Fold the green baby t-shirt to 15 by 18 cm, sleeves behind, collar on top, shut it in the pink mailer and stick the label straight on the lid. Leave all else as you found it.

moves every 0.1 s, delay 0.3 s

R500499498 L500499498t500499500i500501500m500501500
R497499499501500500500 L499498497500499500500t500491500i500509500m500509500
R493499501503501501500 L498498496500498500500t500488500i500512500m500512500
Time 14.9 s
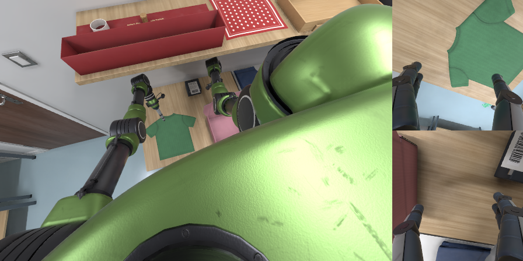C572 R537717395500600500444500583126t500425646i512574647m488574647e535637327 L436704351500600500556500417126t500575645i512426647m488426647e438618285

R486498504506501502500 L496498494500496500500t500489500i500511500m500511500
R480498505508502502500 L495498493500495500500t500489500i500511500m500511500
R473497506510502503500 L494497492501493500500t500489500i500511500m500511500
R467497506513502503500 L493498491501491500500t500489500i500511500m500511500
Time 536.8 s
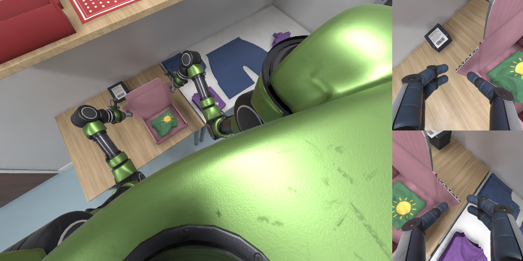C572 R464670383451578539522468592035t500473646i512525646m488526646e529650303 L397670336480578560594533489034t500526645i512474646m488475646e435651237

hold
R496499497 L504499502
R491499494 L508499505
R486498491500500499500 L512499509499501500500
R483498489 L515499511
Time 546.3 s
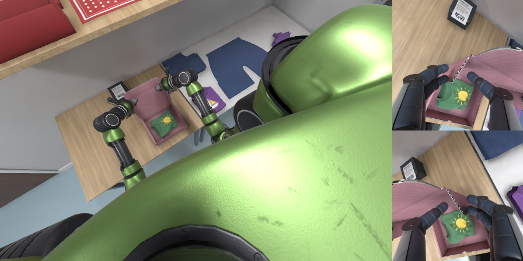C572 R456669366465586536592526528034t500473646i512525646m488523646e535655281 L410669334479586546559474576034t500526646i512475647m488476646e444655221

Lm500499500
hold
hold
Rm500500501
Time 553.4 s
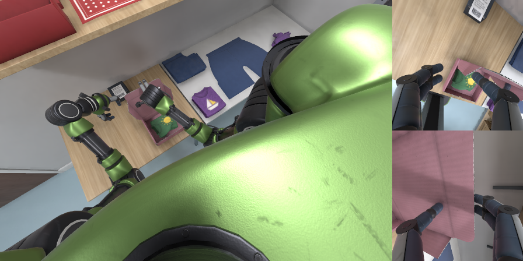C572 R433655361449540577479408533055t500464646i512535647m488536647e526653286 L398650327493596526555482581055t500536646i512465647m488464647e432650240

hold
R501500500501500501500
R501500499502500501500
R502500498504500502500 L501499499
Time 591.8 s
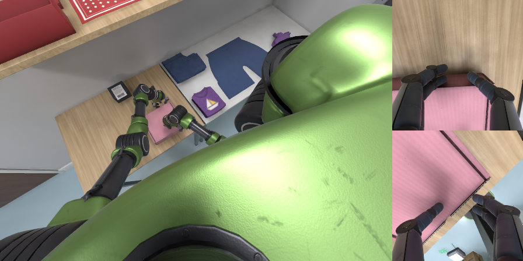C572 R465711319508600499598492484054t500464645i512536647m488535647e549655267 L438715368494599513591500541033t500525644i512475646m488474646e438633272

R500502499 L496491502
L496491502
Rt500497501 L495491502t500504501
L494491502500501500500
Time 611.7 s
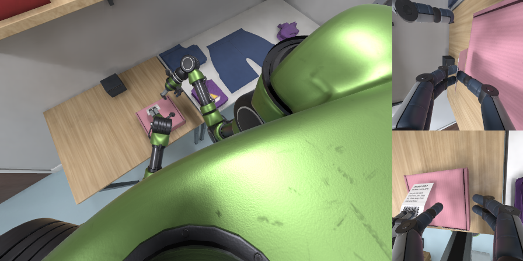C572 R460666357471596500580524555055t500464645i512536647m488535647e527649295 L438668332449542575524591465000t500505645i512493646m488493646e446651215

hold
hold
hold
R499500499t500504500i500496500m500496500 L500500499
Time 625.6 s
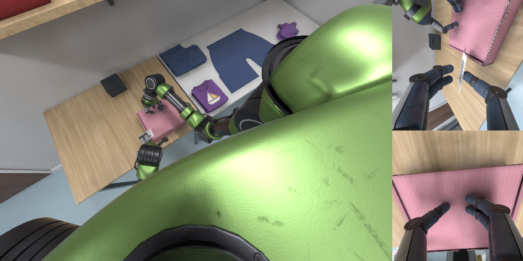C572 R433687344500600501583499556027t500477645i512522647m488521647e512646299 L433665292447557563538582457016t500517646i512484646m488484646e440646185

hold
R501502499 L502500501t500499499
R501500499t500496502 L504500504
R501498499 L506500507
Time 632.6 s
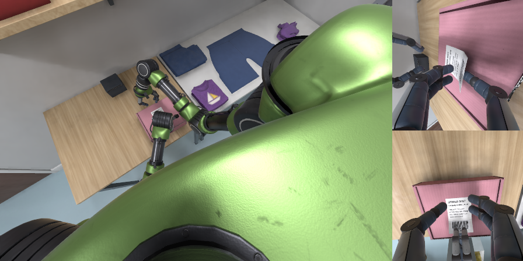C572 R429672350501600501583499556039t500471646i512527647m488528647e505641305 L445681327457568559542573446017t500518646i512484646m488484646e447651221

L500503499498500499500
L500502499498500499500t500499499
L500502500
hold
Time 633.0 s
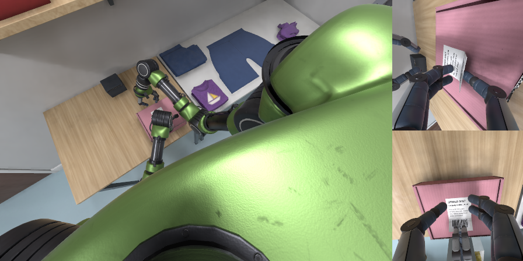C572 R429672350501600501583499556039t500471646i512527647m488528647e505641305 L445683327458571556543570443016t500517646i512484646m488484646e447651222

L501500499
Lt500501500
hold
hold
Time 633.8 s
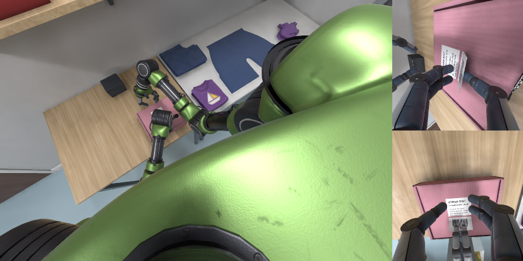C572 R429672350501600501583499556039t500471646i512527647m488528647e505641305 L445684327458572555543569442016t500517645i512484646m488484646e448651223

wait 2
R502502498
R503506495 Lt500501500
R504509493
R504510492
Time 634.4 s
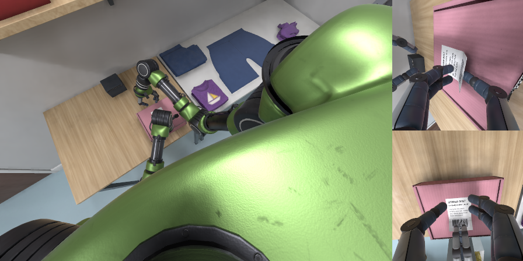C572 R429672350501600501583499556039t500471646i512527647m488528647e505641305 L445684327458572555543569442016t500517645i512484646m488484646e448651223

R505511492
R505512492500501500500
R505512492
R505513491 Lt500499500
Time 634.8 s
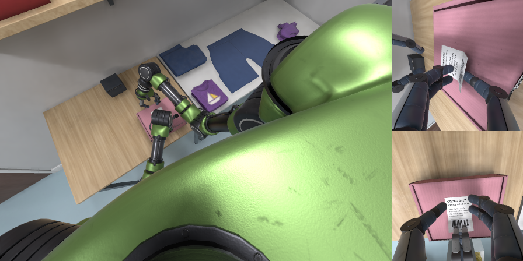C572 R431675348501600501583499556039t500471646i512527647m488528647e507643303 L445684327458572555543569442017t500518645i512484646m488484646e448651223

R504512492
R504512493
R504512493
R504511494
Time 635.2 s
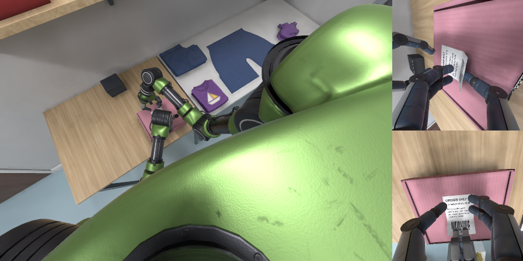C572 R432680346501600501583499555039t500471646i512527647m488528647e510644300 L445684327458572555543569442016t500517645i512484646m488484646e448651223

R503510495
R502509497 Lt500500501
R502507498
R501506499
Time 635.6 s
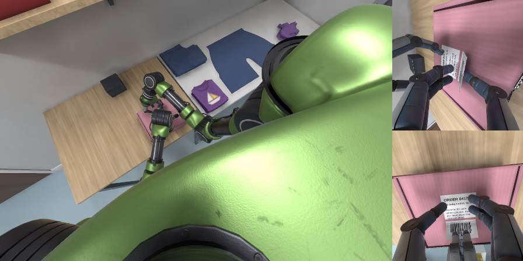C572 R433684344501600500583499555039t500471646i512527647m488528647e512645298 L445684327458572555543569442016t500517645i512484646m488484646e448651223

R501505499
R500504499
R501504499t500499500
R501505499
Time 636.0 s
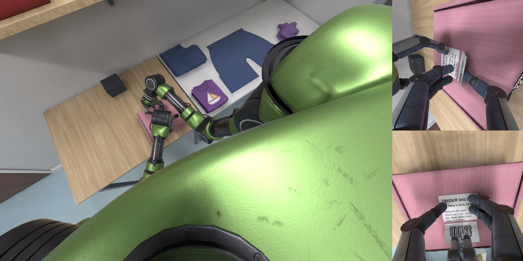C572 R434687343500600501583499555039t500472646i512528647m488528647e513646297 L445683327458572555543569442016t500517646i512484646m488484646e447651223

Lt500500499
hold
hold
hold
Rt500498500
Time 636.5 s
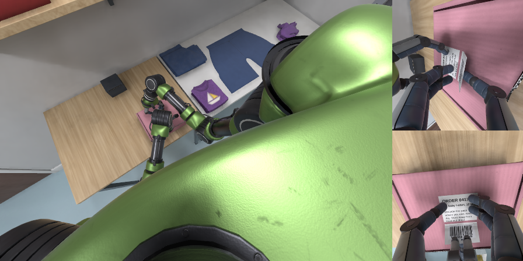C572 R433687344500600501583500555039t500472645i512528646m488528647e513646298 L445684327458572555543569442016t500517646i512484646m488484646e447651224

hold
Rt500498501i500501500
Rm500501500
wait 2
R501503499i500500501
R501502499
R501500499
R501498499
R501497498t500498501
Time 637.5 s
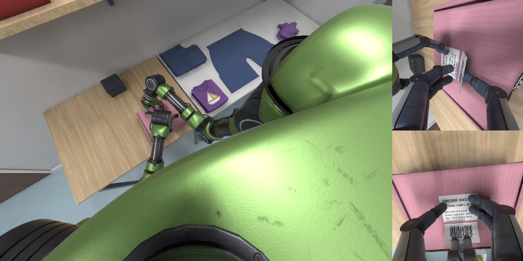C572 R434687343500600501583500555039t500472645i512528646m488528646e513646298 L445684327458572555543569442016t500517645i512484646m488484646e447651224

R501495498
R502494496t500500499
R504494493t500501499
R506495491
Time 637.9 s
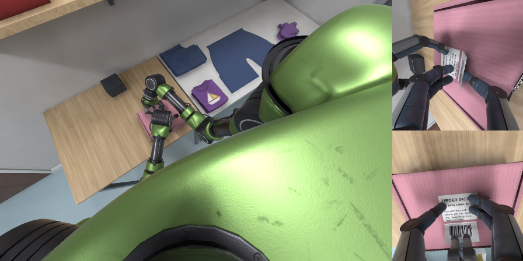C572 R434686343500600500583499555041t500470646i512528647m488528646e513646297 L445683327458572555543569442016t500517645i512484646m488484646e448651223

R507497489t500501500
R507500489
R507503489
R506504492
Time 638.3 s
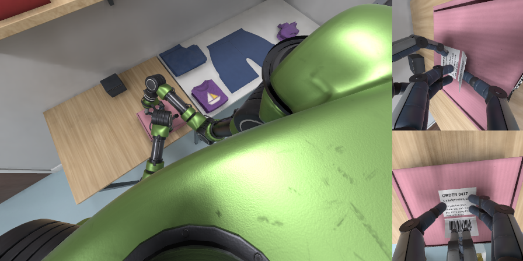C572 R435685341501600501583499555041t500470645i512528647m488528646e514647296 L445683327458572555543569442016t500517645i512484646m488484646e448651223

R504505494
R502504496
R501504498
R500504499
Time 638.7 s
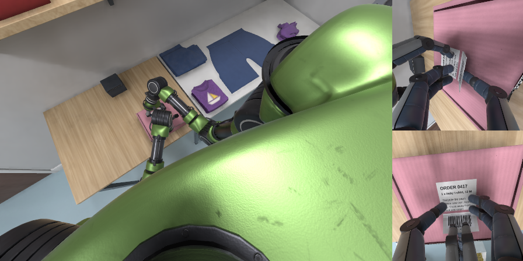C572 R438686338501600501583499555040t500471645i512528647m488528646e517648293 L445684327458572555543569442016t500517645i512484646m488484646e448651223

R500504499
R500504499
R501505499
Ri500499500
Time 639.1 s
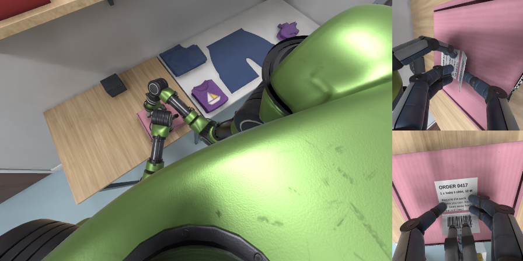C572 R438687337501600501583499555040t500471645i512528647m488528646e518648293 L445684327458572555543569442016t500517645i512484646m488484646e447651223

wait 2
Ri500499500
Lt500500501
hold
Rt500499501
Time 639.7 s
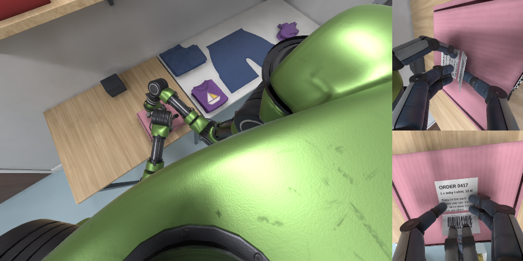C572 R438687338500600501583499555040t500471645i512528646m488528646e517648293 L445684327458572555543569442016t500517645i512484646m488484646e447651224

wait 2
L500500500499500499500
Ri500498500 Lt500501499
L500500500498500498500
L500500499497500498500t500500499
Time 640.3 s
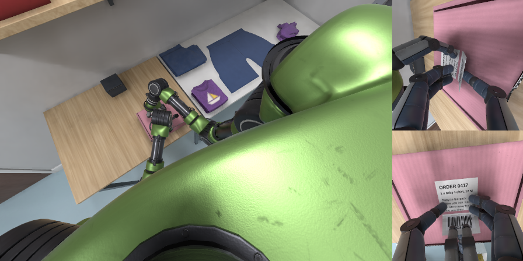C572 R437687338500600501583500555040t500471645i512529646m488528646e517648293 L445683327458572555543569442016t500517646i512484646m488484646e447651224

L500500499497500498500
L500500499497500498500
Rt500498501i500498501 L500500499497500498500
L500500499497500498500
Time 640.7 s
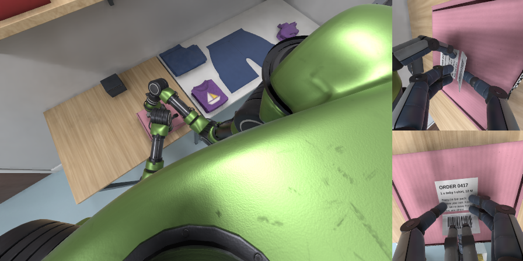C572 R438687338500600501583500555040t500471645i512528646m488528646e517648293 L445684327460574554545567441016t500518645i512484646m488484646e447651225

L500500499497500498500
R500505499 L500500499497500498500
L500500500
Rt500498500
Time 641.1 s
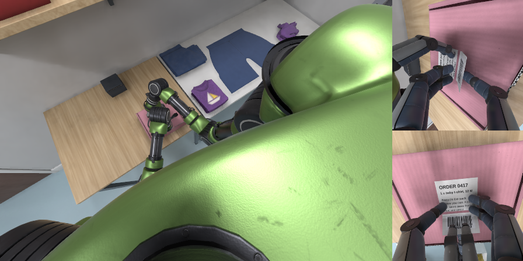C572 R438687338500600501583500555040t500471646i512528647m488528646e517648293 L445684327462577551546564438016t500517645i512484646m488484646e447651227

Ri500498500
hold
hold
hold
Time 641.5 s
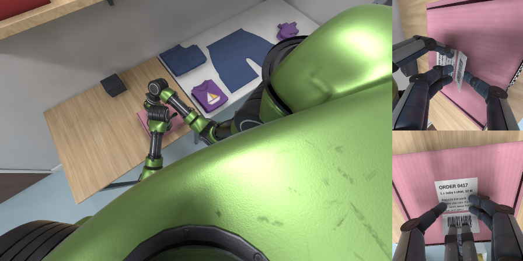C572 R437687338500600501583499555040t500471646i512528647m488528646e517648293 L445684327463579549547561437016t500517645i512484646m488484646e447650228

L500500499499500500500
L501500498498500499500
hold
L501500498498500498500
L501500498498500498500
L501500498498500498500
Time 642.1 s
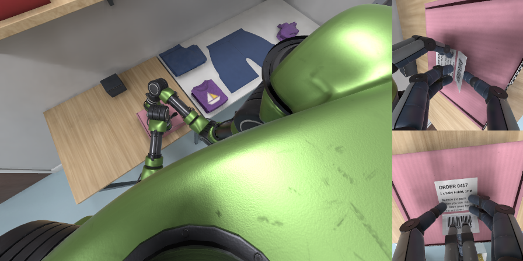C572 R437687338500600501583499555040t500471645i512528647m488528646e517648293 L445684327463580548548560436016t500517645i512484646m488484646e447650229

L501501498498500499500
L501502498498500499500
L501502498
Rt500498501
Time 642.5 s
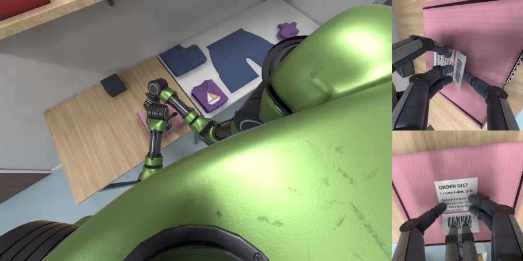C572 R437687338500600501583499555040t500471645i512528647m488528646e517648293 L445684326465582546549557434016t500517645i512484646m488484646e447650229

L500501499500500499500
hold
hold
hold
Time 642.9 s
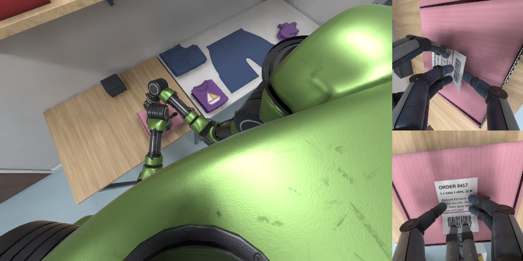C572 R437687338500600501583499555040t500471645i512528647m488528646e517648293 L446685326466583545549556434016t500517645i512484646m488484646e447650230

L500499499
L500499498
Ri500499500 L501498497
L501499497501500501500
L502498497
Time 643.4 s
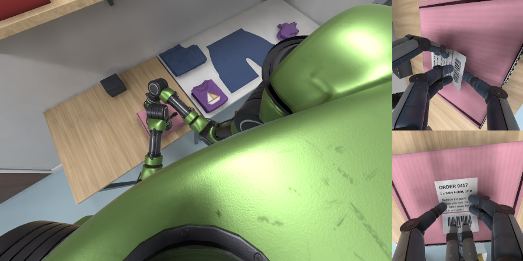C572 R437687338500600501583499555040t500471645i512528647m488528646e517648293 L446685326467583545550556434016t500517645i512484646m488484646e447650230

Rt500498501 L502499496
Ri500498500 L503498496501500500500
L502498496501500501500
L503498496
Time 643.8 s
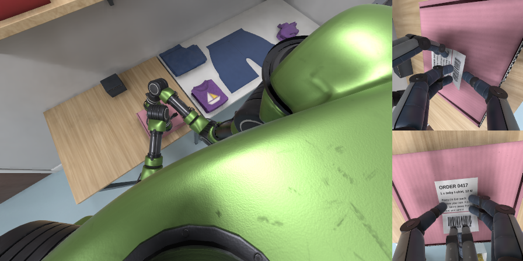C572 R437687338500600501583500555040t500471645i512528646m488528646e517648293 L446685325466582545549557434016t500517645i512484646m488484646e447650229

L503499495501500501500
L503499495502500501500
L502499495
L502499496502500501500
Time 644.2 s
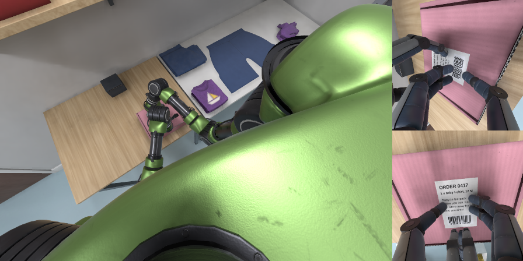C572 R437687338500600501583500555040t500471646i512528646m488528646e517648293 L447684324465582546549558435016t500517645i512484646m488484646e447651227

Rt500497501 L502499497
hold
hold
hold
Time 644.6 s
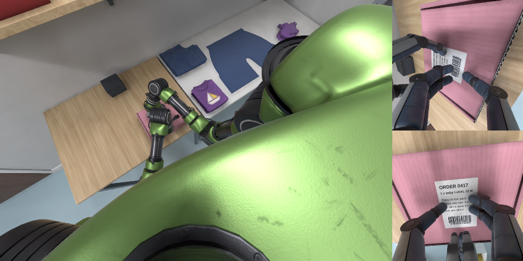C572 R437687338500600501583500555040t500471646i512528646m488528646e517648293 L448684323464580548548559436016t500517645i512484646m488484646e447651225

R501504499 L501498497501500500500
R501502499 L503496496501500501500
R501501499i500498501 L505494494502500501500
R500500499 L506493494502500501500
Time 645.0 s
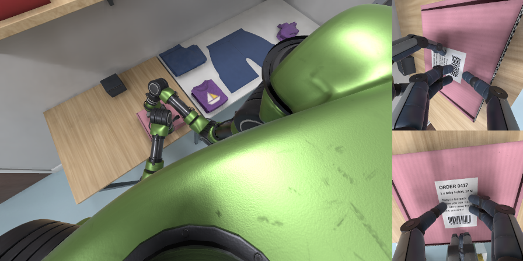C572 R437687338500600501583500555040t500471646i512528646m488528646e517648293 L448684322464580548548560436016t500517645i512484646m488484646e447651225

R500498498 L506492493503500501500
R500497498 L505491493503500502500
R501496498 L503490492503500502500
R501495498t500501499i500501499 L502490492503500503500
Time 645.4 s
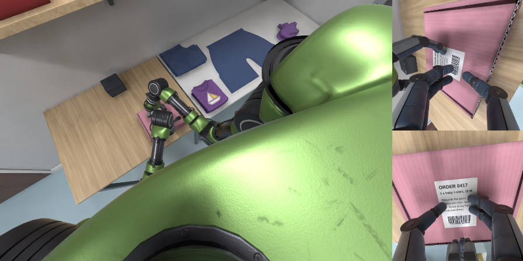C572 R438687337500600500583500555040t500470646i512527647m488528646e517648293 L450682320463578550547562437016t500517645i512484646m488484646e447651222

R502495496t500502499 L500489492504500503500
R503495494 L496489490505500503500
R506495491i500501500 L491488486506499504500
R507495489 L487487480506499505500
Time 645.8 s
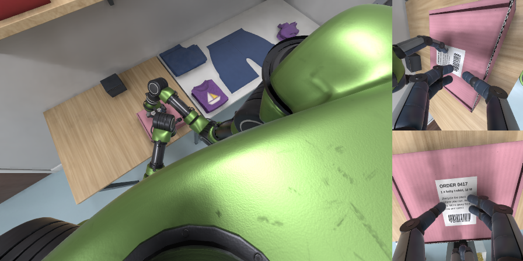C572 R438686337501600500583499555041t500469646i512526647m488528646e518648293 L451679318461576552546565439016t500517645i512484646m488484646e447651219

R508496487 L482486474507499505500
R508498487 L479486470507499505500
R508501487 L475486467507499505500
R508503487 L474487466507498506500
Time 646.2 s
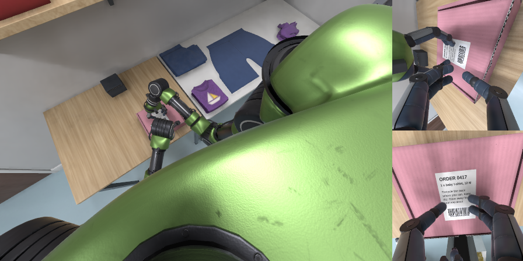C572 R440684335500600501583499555040t500470646i512527647m488528646e519649291 L448674314458570557543571444016t500517645i512484646m488484646e446651213

R507504489 L474489467506498506500
R506505491 L476490468506498505500
R504505494 L477492471505498504500
R502504497 L479493474505499504500
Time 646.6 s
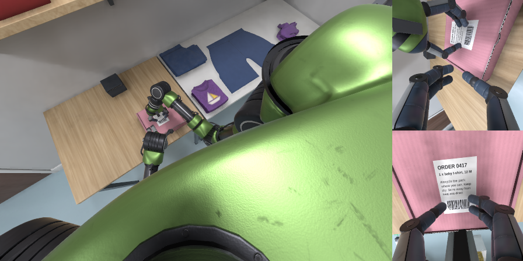C572 R443684330500600501583499555040t500470646i512527647m488528646e522650288 L439669302452562562539579452016t500517645i512484646m488484646e442650198

R502504499 L479494477504498504500
R501504499 L479495478504498504500
R501504499 L480496480504498503500
R501504499 L480496480503498503500
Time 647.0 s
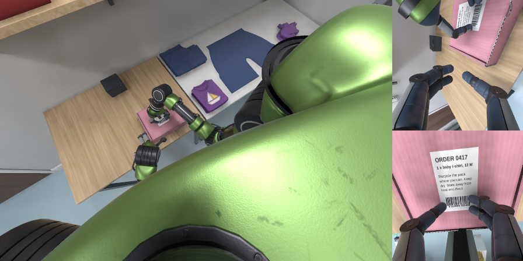C572 R444686328501600501583499555040t500470646i512527647m488528646e525650287 L430666292448555565535583458016t500517645i512484646m488484646e441646183

R501503499 L480496482503498503500
R501504499 L480496483503498503500
L481497485
L482498487502498502500
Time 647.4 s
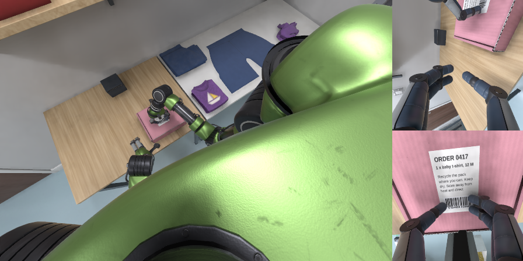C572 R444687328500600501583499555040t500471645i512527647m488528646e525650286 L424665286445551566534586461016t500517645i512484646m488484646e443641172

R502504500 L484499488502498502500
L485499489502498502500
L486499491
L488499492501499501500
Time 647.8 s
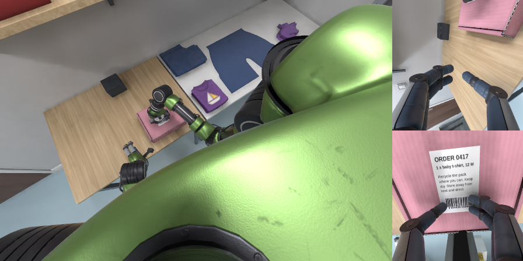C572 R443687328500600501583500555040t500471645i512528646m488528646e525650287 L416663280442547566532588465016t500517645i512484646m488484646e450637165

hold
Ri500501501 L497500498
Rt500500501
L500500500
